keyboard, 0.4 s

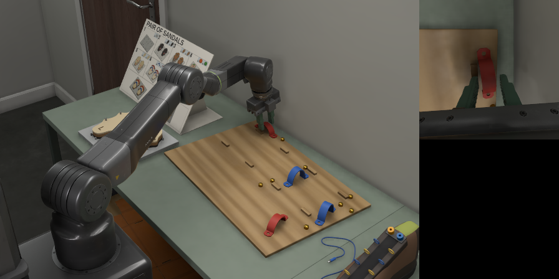R 188 1027 1643, 15 98 12, 78 -19 59, 35. Base. Camera 1071, 0 55 83, 100 1 0

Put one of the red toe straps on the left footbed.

> f2 x35
